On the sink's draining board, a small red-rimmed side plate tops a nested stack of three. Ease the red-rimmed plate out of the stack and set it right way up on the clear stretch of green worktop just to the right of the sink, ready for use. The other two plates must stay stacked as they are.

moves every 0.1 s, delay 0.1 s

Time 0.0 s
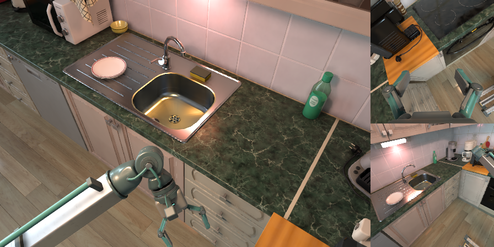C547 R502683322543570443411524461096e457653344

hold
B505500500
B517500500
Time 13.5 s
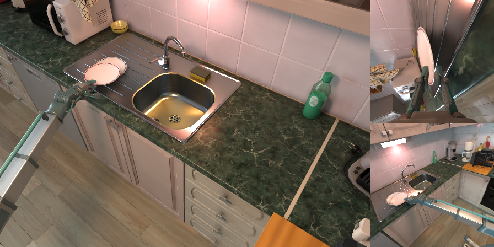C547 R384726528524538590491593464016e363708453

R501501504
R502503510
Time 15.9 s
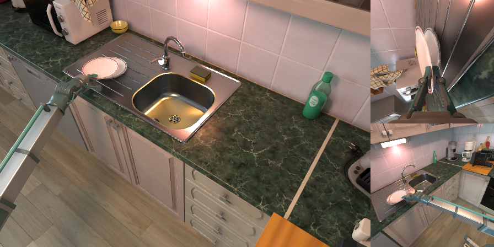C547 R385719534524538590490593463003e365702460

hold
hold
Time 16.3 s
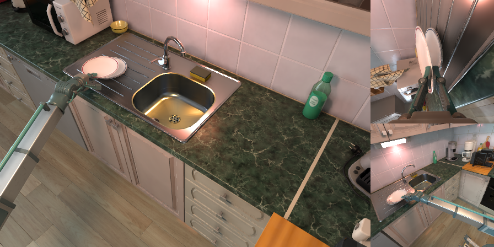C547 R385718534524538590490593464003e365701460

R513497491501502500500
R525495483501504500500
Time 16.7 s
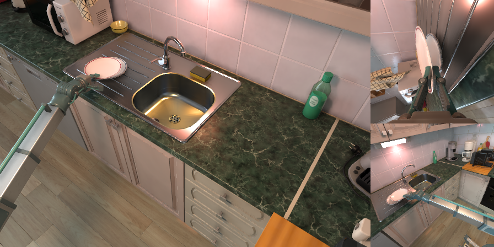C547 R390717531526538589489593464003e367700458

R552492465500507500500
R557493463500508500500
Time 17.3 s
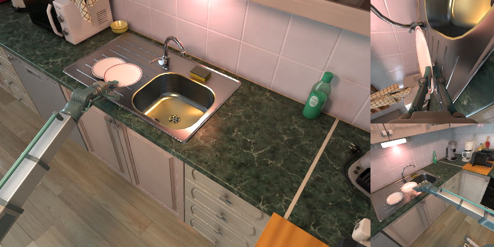C547 R418714513537538585484592465003e385697444

R558499463500508499500
R558499463500508499500
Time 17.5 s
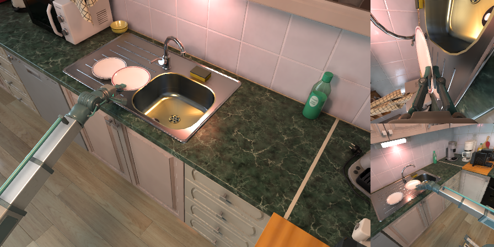C547 R428714507541538583482592466003e392698439

R559499463500509500500
R559499462501509500500
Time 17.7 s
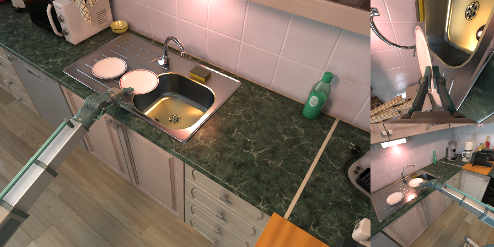C547 R438714500545539581481592466003e399697434

R559499462501508500500
R558499463500508499500
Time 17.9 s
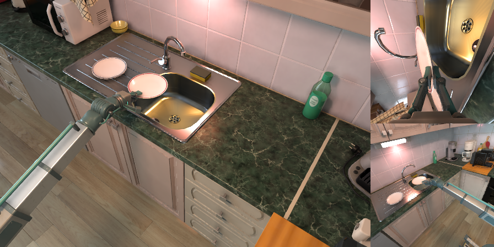C547 R448714494549539578479592468003e405697430

R559499463500508499500
R559499463500508500500
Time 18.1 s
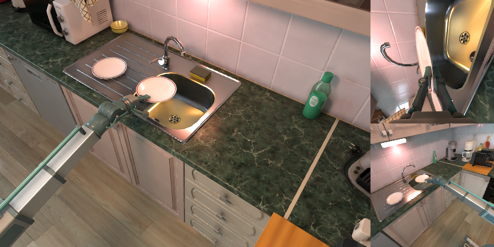C547 R458714488552539576477592468003e412697426

R559499462501508500500
R559499462501508500500
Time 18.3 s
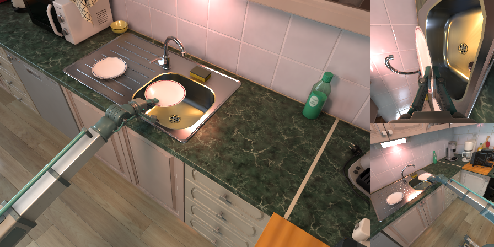C547 R468714481555539573476592469003e420697422

R558499463500508499500
R558499463500508499500
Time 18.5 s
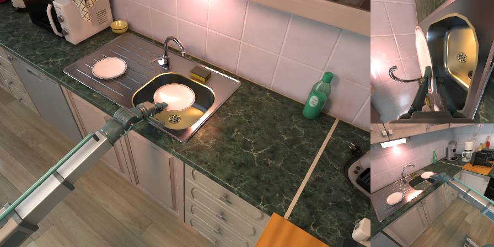C547 R479714475559539571474592471003e427697417

R558499463500508499500
R559499462500509500500
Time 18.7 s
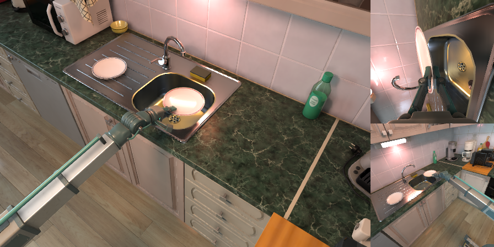C547 R488714469562540568473592471003e434697413

R559499463500509500500
R558501463500509500500
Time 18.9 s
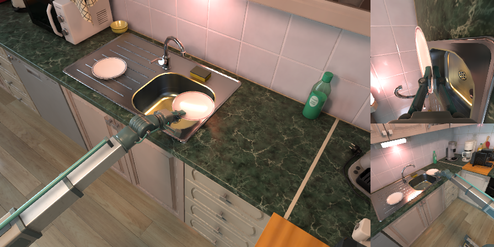C547 R499714462565540564471592472003e441697410

R558504463500509500500
R557507464500509500500
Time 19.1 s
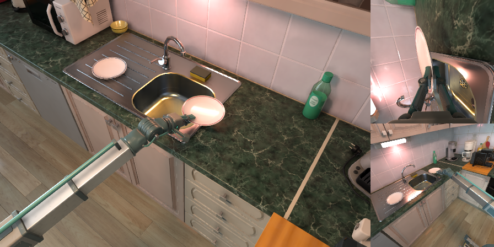C547 R508715456568540561469591474003e449696406

R556511465500509500500
R555514466500509500500
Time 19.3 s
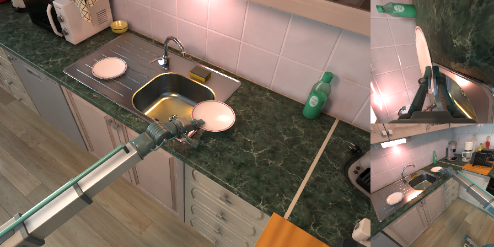C547 R518716450571541557468591475003e457697403

R553516467500509500500
R549518470500508500500
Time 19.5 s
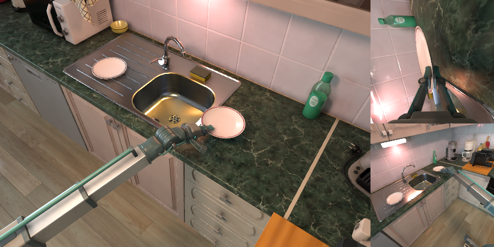C547 R528719444574541553466591477003e464699400

R544520473500507500500
R537522478499504500500
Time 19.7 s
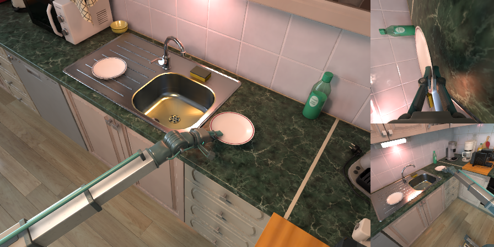C547 R536722439576542549464591478003e471701397

R531522481499502501500
R523519486
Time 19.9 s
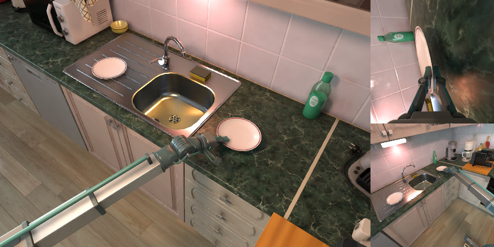C547 R543726435577543547463590478003e476704395

R516517490
R510513493
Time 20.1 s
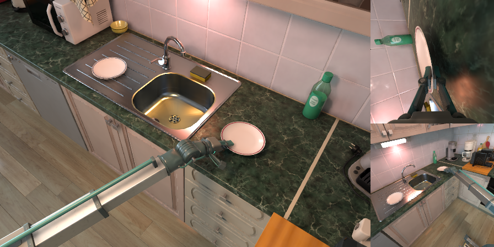C547 R546730433577544547462590478003e481707393

R506510496
R502506498
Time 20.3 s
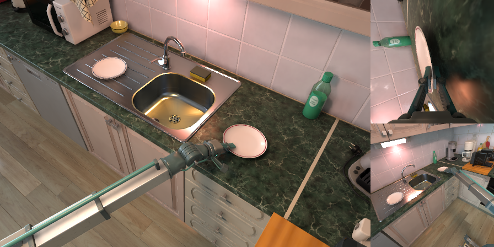C547 R548732432577544547462590478003e483709392

R501504499
hold
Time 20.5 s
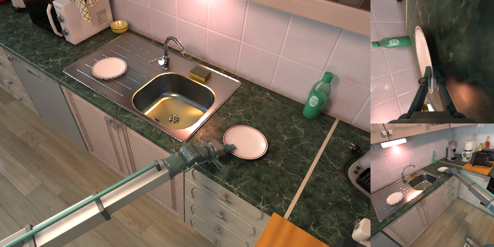C547 R549733431577544547462590478003e484711392

hold
hold
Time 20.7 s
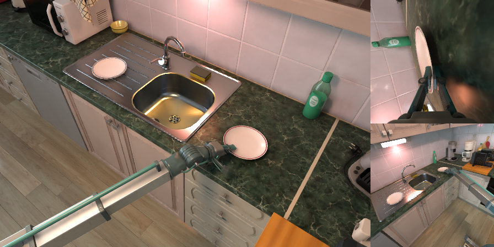C547 R549733431577543547463590478003e484711392

R501498501499500500512
R501496501499500501500
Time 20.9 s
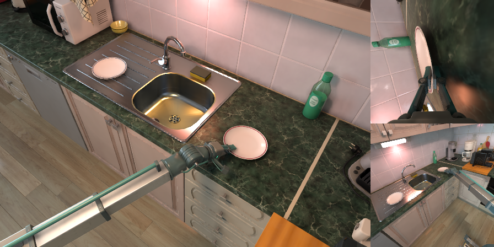C547 R549734431577543547463590478003e484711392

R502495501498500503500
R501496501497500505500
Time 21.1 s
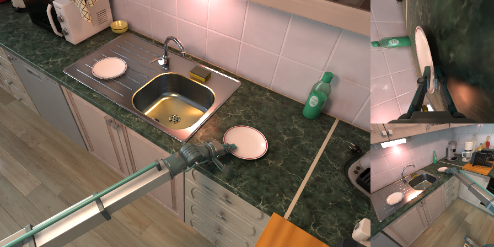C547 R549733432577544547462590477012e484711392

R500499500494500510500
R499500500491501514500
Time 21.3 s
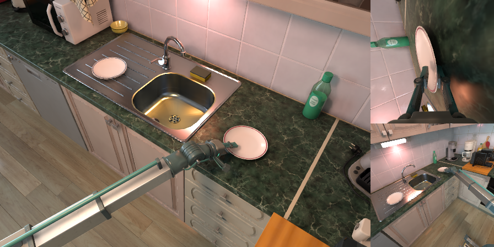C547 R549732432575548546459588475018e485709393

R499500500490501517500
R498500499489500518500
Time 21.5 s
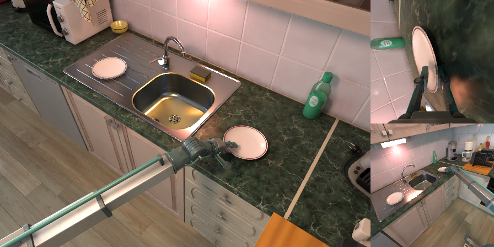C547 R549732432571556543452583471018e487705394

R495500497490500516500
R492500495492500513500
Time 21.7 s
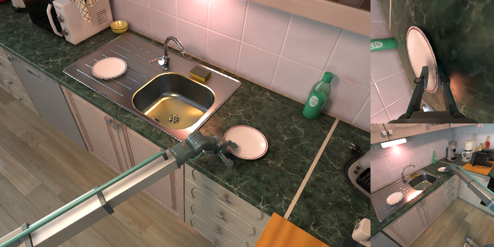C547 R549732432564566539443575466018e490700396

R489500493494500510500
R487498492496500508500
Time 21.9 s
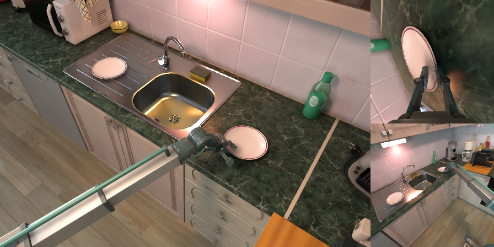C547 R547732431559572535438569463018e492696398

R485494491497500506500
R483489490497500505500
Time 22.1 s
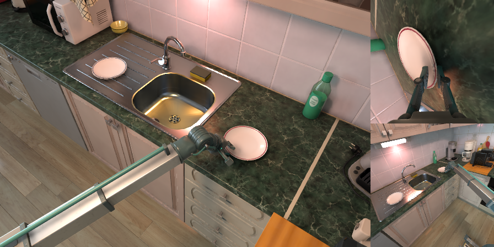C547 R545732429556576534435565461018e492694397

R481480489497500505500
R480471488497500505540
